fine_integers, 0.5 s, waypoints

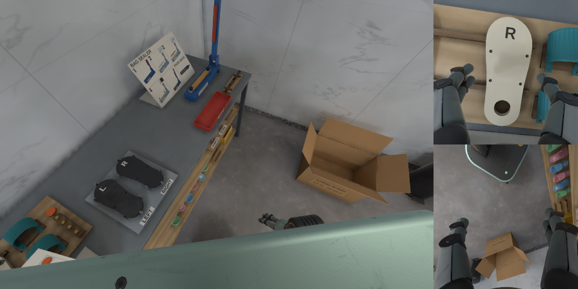R 164 -237 927, 6 0 -100, 85 53 5, 126, tips 0 -75 146, 12 74 147, -12 74 147. L 151 796 883, 18 31 -93, 86 -50 0, 108, tips 0 63 145, 12 -62 147, -12 -62 146. Base. Camera 118 -6 1649, 54 -7 -84, -13 -99 0
16381,-23680,92676,14952,27005,475,12610,0,-7491,14557,1152,7366,14673,-1151,7366,14673,15098,79574,88348,-25328,-14574,-4741,10822,0,6313,14537,1152,-6214,14695,-1151,-6224,14628,0,0,0

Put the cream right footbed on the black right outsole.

16396,-23668,92676,14952,27006,466,12610,0,-7487,14559,1151,7360,14675,-1151,7361,14675,15169,79495,87976,-25310,-14574,-4728,10880,0,6362,14541,1152,-6239,14691,-1151,-6230,14621,1,0,0
